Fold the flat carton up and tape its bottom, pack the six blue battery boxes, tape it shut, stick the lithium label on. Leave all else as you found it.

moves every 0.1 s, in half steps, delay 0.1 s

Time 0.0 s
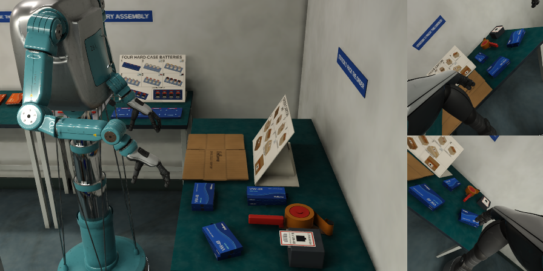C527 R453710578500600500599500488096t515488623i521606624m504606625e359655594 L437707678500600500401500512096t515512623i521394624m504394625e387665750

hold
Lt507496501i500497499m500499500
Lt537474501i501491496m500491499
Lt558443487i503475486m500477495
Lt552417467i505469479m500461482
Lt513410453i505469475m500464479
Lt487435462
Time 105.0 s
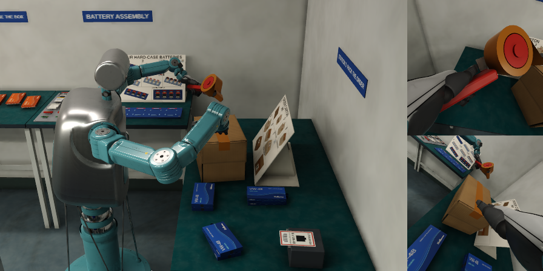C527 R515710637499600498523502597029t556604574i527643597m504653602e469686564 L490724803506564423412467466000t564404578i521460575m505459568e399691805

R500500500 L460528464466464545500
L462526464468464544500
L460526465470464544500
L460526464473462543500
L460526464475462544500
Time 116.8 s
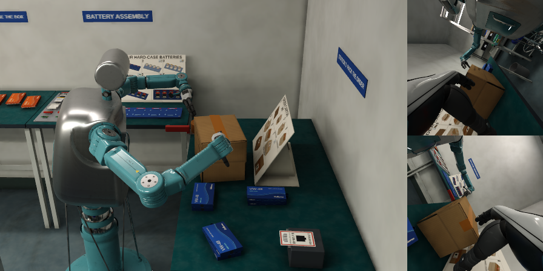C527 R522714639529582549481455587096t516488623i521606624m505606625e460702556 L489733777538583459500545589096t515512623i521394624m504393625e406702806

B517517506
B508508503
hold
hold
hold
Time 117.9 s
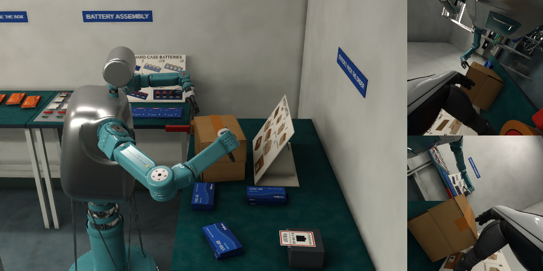C527 R526714646528582549480455587096t516488623i521606624m505606625e465702562 L491734784539583459499545589096t515512623i521394624m504393625e408702812

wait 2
R499506497 L503502493
R499542485 L520506458
R498580471 L540514423
R499602474 L556526410
R500606489 L565538420
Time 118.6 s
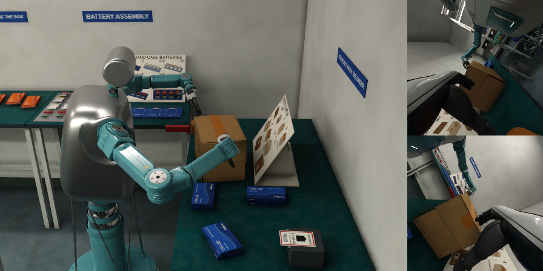C527 R526725643528582549480455587096t516488623i521606624m505606625e461707560 L497736773538583459499545589096t515512623i521394624m504393625e414706810

R501600513e498532510 L568548438
R502588529 L566552457
R502556524 L544538474
R499528513 L521520489
R499506504
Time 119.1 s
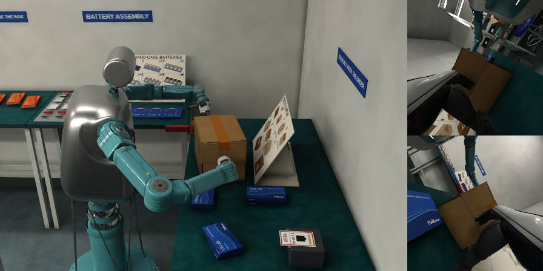C527 R526746646528582549480455587096t516488623i521606624m505606625e461714563 L512747760538583459499545589096t515512623i521394624m504393625e427713803

hold
L500500500
R500500500
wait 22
R496500516 L501500481e501496503
R492500531 L502500462e502496501
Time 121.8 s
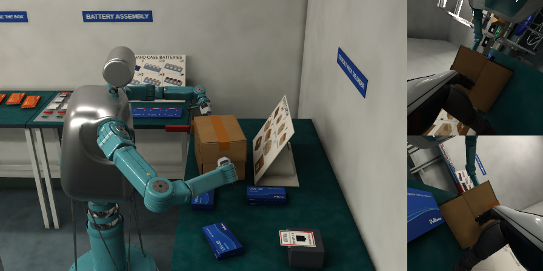C527 R526747647528582549480455587096t516488623i521606624m505606625e461714564 L512747760539583459499545589096t515512623i521394624m504393625e427713803

R491500535 L502500460
R494500528 L501498468
R498500516 L500500483
hold
Ri500505498m499504499 Li501494498
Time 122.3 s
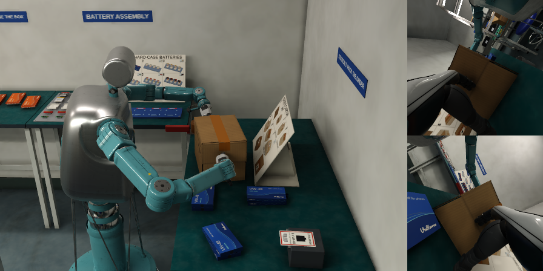C527 R524746652528582549480455587096t516488623i521601626m505603626e463715565 L512746753539582459499545589096t515512623i521399625m504397626e427713803

Ri500507498 Li501493498m500496500
Ri500508497m499505499 L501504492i501492497
Ri501509497m499506499 Li501491497m501495499
R500502506i501510497m500507499 Lm501495499
R500490506498500506500i501510496 L501490492500502504500i501489496m501494499
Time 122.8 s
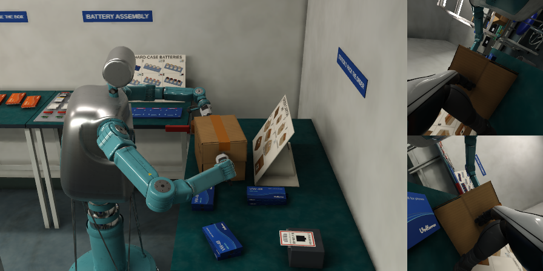C527 R524746652528582550480454587096t516488623i521602625m504604625e463715565 L513746753539582458499546589096t515513623i521399626m504396626e427713803

R499474508499500513500i501510496m500507499 L499474491498502512500i501489495
R497468507502500518500i501511496m499507499 L500466489495502518500i501488495m500494499
R495470509502498522500i501512495 L500468489492502521500i501488495m500493499
R495474509503498531500m499508499 L500474489489502528500i500487494
R494478511504500540500i501512495 L498478489486502537500i500486494
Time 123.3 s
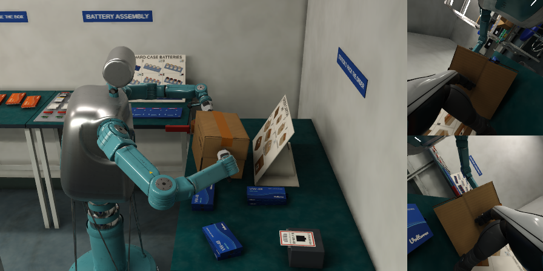C527 R524740652516585551486451586096t516488623i521603625m504605626e466713567 L512740753527585454493549587096t515513623i521398626m504395626e431711801

R493480512505500549500i501513495e526492521 L495480490484500547500i500486494
R491482512506500558500m500507499e527494525 L493480489481500555500i500485493m500493498
R489484513506502564500i502513495e524498526 L492484486479498561500i501484493
R486486514507504567500i502513495e519502522 L490486486478496562500
R486490514506504564500m500507498 L490490486481494561500i501485493e524516477
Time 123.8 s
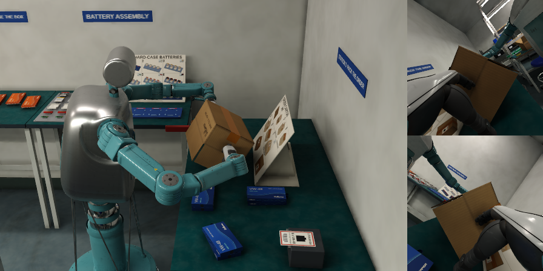C527 R521735653476579556514446583096t516488623i521604625m504607626e471712571 L509735753489579439467555577096t515513623i521396625m504393625e440710796

R486494514503506559500i502513494e508518518 L491494484482494558500i501485493e517524477
R485496516500506556500e504524517 L491496484486496554500m500496500e513520482
R484496515500504556500e501526515 L489496483488496553500m500497500e509518486
R485492516501504554500i502511496m500505499e499526515 L491494484488496553500e504516489
R485492516499506553500i502509496e498524512 L491494484491494552500i502487494m500498500e499518491
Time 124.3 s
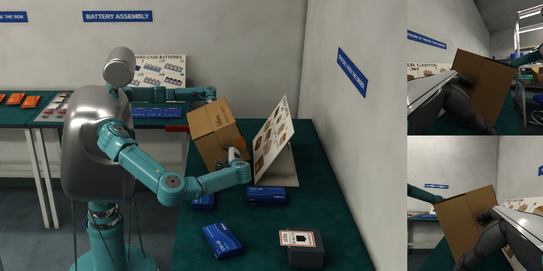C527 R517732653444555562546458578096t516488623i520607623m504608625e471718574 L505732752460555426437542565096t515512623i520393624m504391625e442715793

R485492516496506554500i503508496e495522509 L491492484491494552500i503488494
R485490518496506556500i503507497m500504499e495518507 L490490481492496555500i504489495m500499500
R487488518496506556500i503505498m500504499e492518503 L491488484491494557500i504492496m501500500e489518502
R487486518495508558500i503502500e489514496 L490488481491492558500m500501500e480526503
R487484518494510560500i503500500e486512492 L493486480492490559500i504495498m500502500e476520508
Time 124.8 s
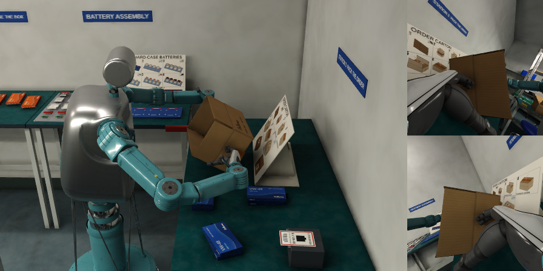C527 R515728655432524569568488572096t516488623i521607623m504607625e467722573 L503728751450523417416512554096t515512623i521389622m504391625e437719794

R487480517492510561500i503498501e487502489 L493482480494490562500i503496498m500503500
R489480517492510561500i502497502 L494480481496490562500i503498499e478502513
R493480519490510560500i502496502m500506500 L496482483498492561500i502501500e483500511
R497480518489510558500i502496502 L500482483500492558500i502503501e487492512
R499480519488512555500i501497501m500507500 L502482484500492556500i501504502e488482515
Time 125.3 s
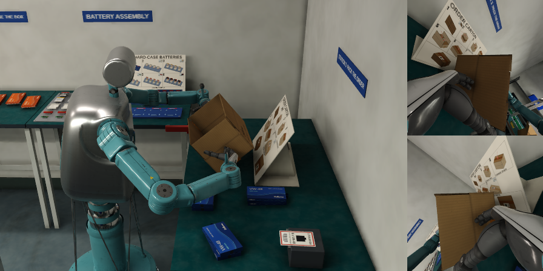C527 R514723657438493578572534560096t516488623i521600626m504604625e464719568 L503723749459493409415467541096t515512623i523387621m504394625e430719799

R501486520484512554500i501497500m500509499 L503486482502490556500i500507503
R501490520482512553500i501498500 L505490482504490557500i500509503
R505498521483512551500i500499500m501509499 L509498482505492555500i499510503
R507504520483510549500i499506499m502508499 L511504483506492552500i499511503m500498500
R506510519487506540500i499508498m503505500 L508512484505496543500i499510503
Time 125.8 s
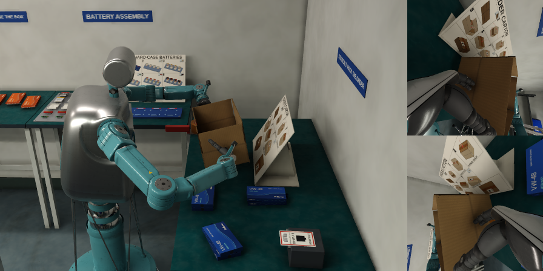C527 R517721660457482588554573541096t516488623i522597626m502609624e465711565 L507720748479482404438427528096t515512623i522395623m504396625e428713803

R504512519490504531500i499508498 L506516485502498533500i500510503m500497500
R503518516494502521500m503498502 L505520487500500522500i500510503m500496500
R499522515499498515500m503495502 L505524487499502515500i500508502
R499526513503498510500m503493503 L502528488498504510500i500506501m500496500
R498530512503498508500m502492502 L501532487495504507500
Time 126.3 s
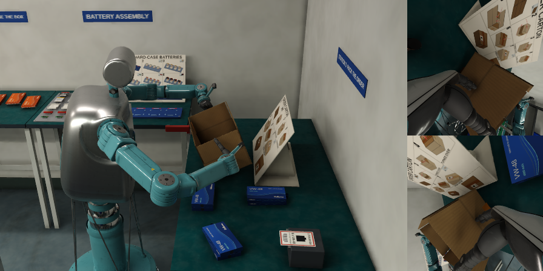C527 R519726662465483592538587531096t516488623i521606624m505613624e467711567 L509726747488482402455413522096t515512623i521406627m504395625e430713801

R496536511m501494502 L501536487494504504500i500503501m500495500
R496538509505496504500m499497501 L500536489495504502500i500501500
R498526495m499501501 L497526503i501500500
R500508478m499501501e495500496 L495508519i500500499
R502500467m499501500 L494498532i500491499
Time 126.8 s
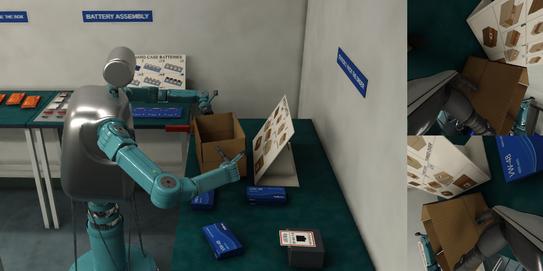C527 R519734661465481592535588532096t516488623i521606624m505605626e466713567 L509734748487480403459412523096t515512623i521408627m504390625e431716800

R505498464 L495500536i500488498m500503500
R503500475m499501499 L496500526i500489498
R502500488 L499500513
L500500504i500497499
R501500498
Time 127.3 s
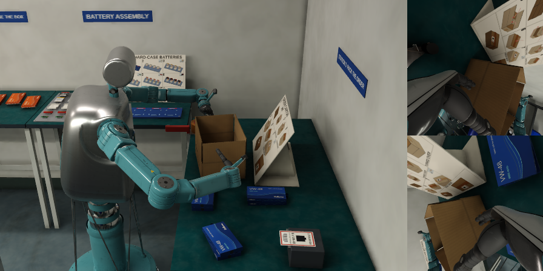C527 R520733654464480591535588533096t516488623i521606624m504606625e465713566 L508734754487480403459412524096t515512623i521395624m504393625e431715800

hold
hold
R512504475492494476500 L457500505e455488528
R526508450482490451500 L413500510
R532506439478486440500 L391500512
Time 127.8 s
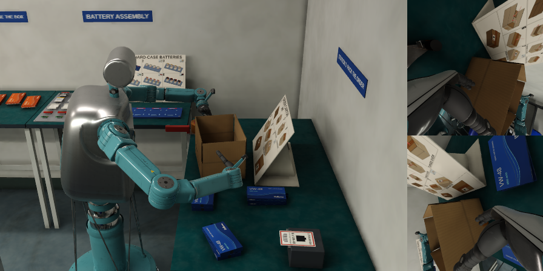C527 R522735649459492591548582529096t516488623i521606624m504606625e465712565 L499734755487480403458412524096t515512623i521394624m504393625e422713805

R531506441478484440500 L392498513
R531508441477484442500 L395500511
R529506440475482443500 L394500513
R527508440472480444500 L392500513
R529508440472480444500e498478493 L401500512
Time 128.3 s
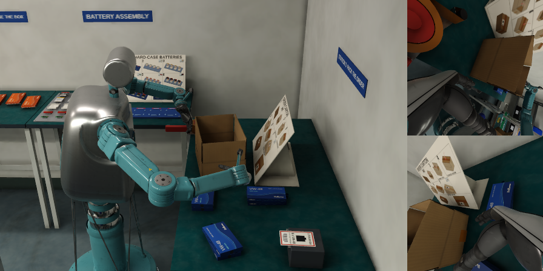C527 R530738633452536580581553525096t516488623i521606624m504606625e464708563 L471733758487480403458412524096t515512623i521394624m504393625e397701813

R528508442469478446500 L438500506
R528508442467478447500
R528510442465476450500 L497502501
R526510442465474452500
R526510443462474453500
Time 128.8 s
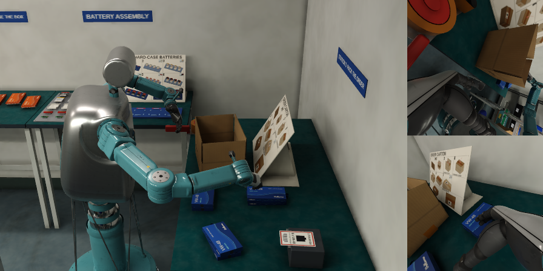C527 R538742616464577553592520533096t516488623i521606624m504606625e464704562 L464734759487480403459412524096t515512623i521394624m504393625e391695813

R526510443459474455500
R526510443458474458500
R526512443455474460500
R523514445455472461500
R522514448458474465500
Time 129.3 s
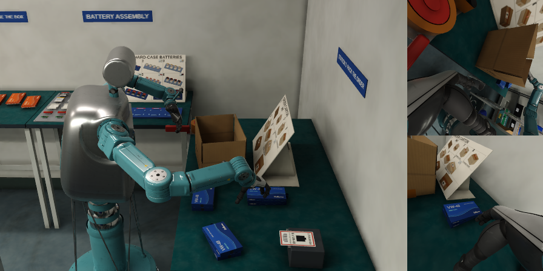C527 R545746600491599513586501552096t516488623i521606624m504606625e462702560 L464733759486480403459412524096t515512623i521394624m504393625e391695813

R515510465472484479500
hold
hold
hold
hold
B498500495
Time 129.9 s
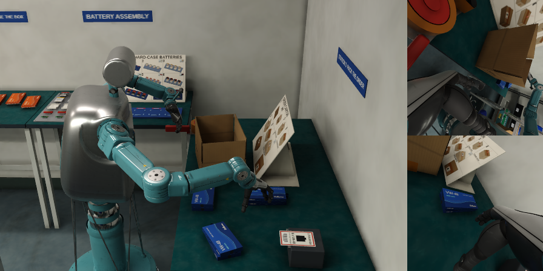C527 R548748595500600500582500558096t516488623i521606624m504606625e461702559 L464733759486480403459412524096t515512623i521394624m504393625e391695813

B494501481
B489503463
B485505449
B484506444
B484505447
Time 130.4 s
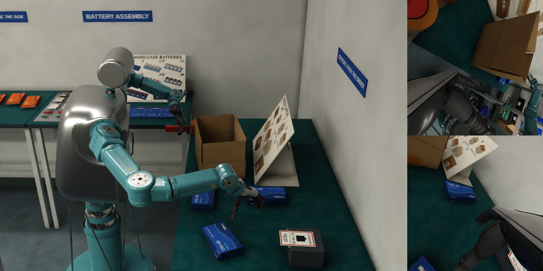C527 R531748576500600500588500547096t516488623i521606624m504606625e437702550 L468733749475480405462412529096t515512623i521394624m504393625e405695812

B487504457
B493502474
hold
hold
hold
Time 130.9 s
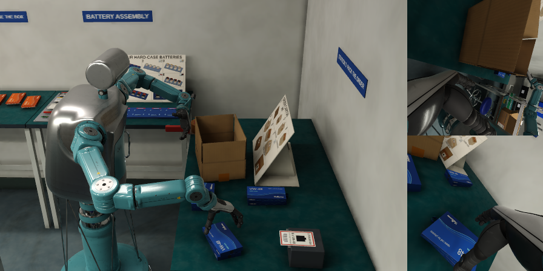C527 R515748561500600500593500537096t516488623i521606624m504606625e423702547 L471734741465480409465412533096t515512623i521394624m504393625e413695810

R498498499
hold
hold
R504500501
R506500502
R503500503500498500500
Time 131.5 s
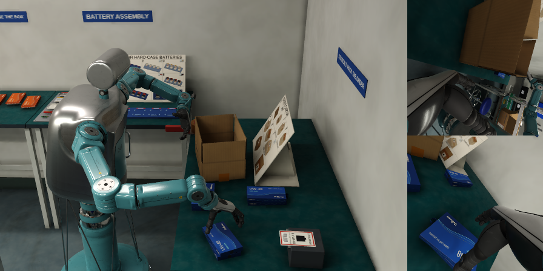C527 R516748562500600500593500537096t516488623i521606624m504606625e424702547 L471733741465480409465412533096t515512623i521394624m504393625e413695810

hold
R500500500
hold
hold
R492536516
R485570528
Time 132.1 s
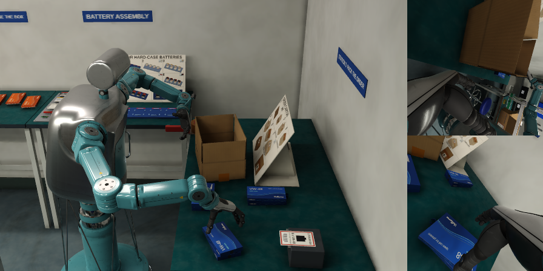C527 R516748562500600500592500538096t516488623i521606624m504606625e423703547 L471733741465480409465412533096t515512623i521394624m504393625e413695810

R485584522
R495572509
R499544502
R501516498
hold
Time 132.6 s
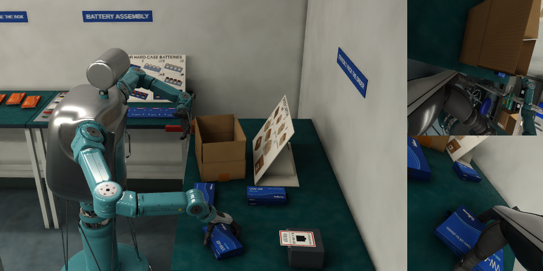C527 R514765566500600500592500538096t516488623i521606624m504606625e422707547 L471734741465480409465412533096t515512623i521394624m504393625e413695810

Ri500494501m500497500
Rm500495500
hold
Rt499504501i500497501m501500500
Rt500515503i500490502m500498500
Rt500527505i499482503m500493501
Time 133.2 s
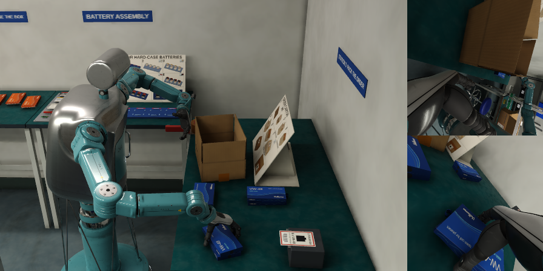C527 R514765566500600500592500538096t516490624i521599625m504602625e422707547 L471733741465480409465412533096t515512623i521394624m504393625e413695810

Rt500501500i500501500m500498500
Rt500504501i500498501m500499500
R500502500t501519502i500487502m500497500
Rt501534502i499476502m500491500
Rt501538500i499473501m500489500
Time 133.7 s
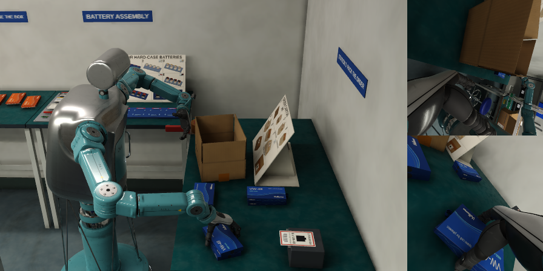C527 R514764566500600500592500538086t515496625i521598626m504597626e422707547 L471733741465480409465412533096t515512623i521394624m504393625e413695810

Rt501536499i499472501m500490500
R500502500500498500500i499473500
hold
hold
hold
R500466500 L476500508
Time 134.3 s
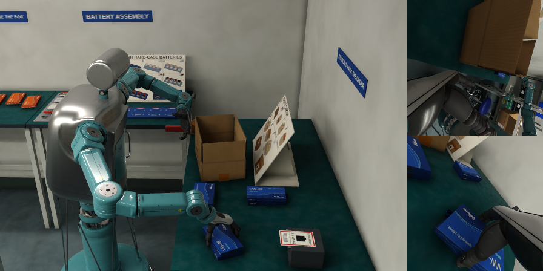C527 R514765566500600500592500539081t516499625i521596625m504594626e422707547 L471733741465480409465412533096t515512623i521394624m504393625e413695810

R498432506 L456500515
R494414526498492499500 L463500514
R489424551497484503500
R485432573496478505500
R481436589496476505500e519480505 L500500500
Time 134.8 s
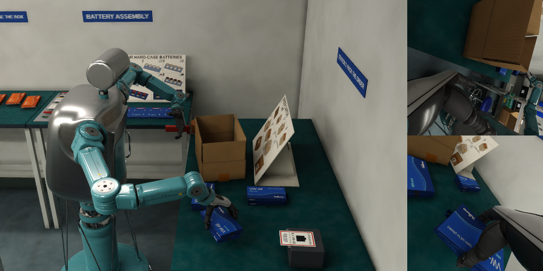C527 R512748573499600498589502546081t515499625i521596625m504594626e422703546 L465734743465480409465412533096t515512623i521394624m504393625e409689810

R477436594496474505500e527478508
R477438594496474505500
R480440593496474505500
R480438593496474505500
R478438592496472505500
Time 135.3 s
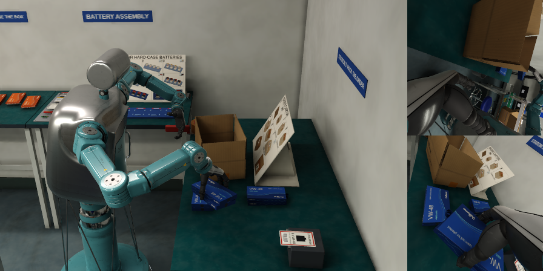C527 R506730600495600493574508567081t515499625i521596625m504594626e432698551 L465733743465480409465412533096t515512623i521394624m504393625e409689810

R478438592496472505500
R480438593496474505500
R480438593496474505500
R477440594496474505500
R478440592496472505500e558460561
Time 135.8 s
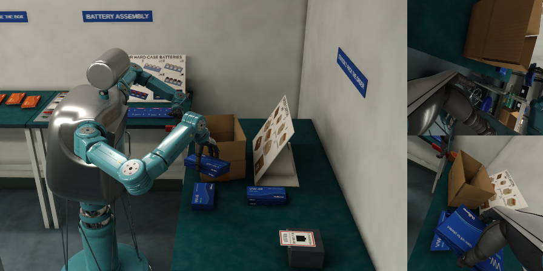C527 R500714624494599487555514582081t515499625i521596625m504594626e447692562 L465733743465480409465412533096t515512623i521394624m504393625e409689810

R478438592495472507500e553456563
R477438594494474504500
R477440594494474504500
R480444587496476505500
R488464555499484504500
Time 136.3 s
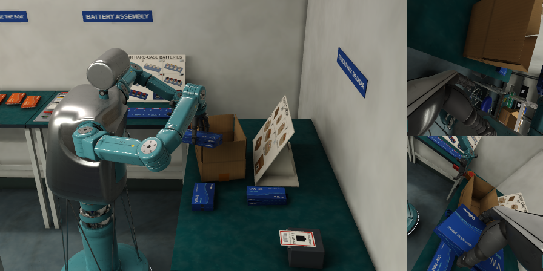C527 R494698648493598480533521592081t515499625i521596625m504594626e460681581 L465734743465480409465412533096t515512623i521394624m504393625e409689810

R495486519
Rt503534499
hold
hold
hold
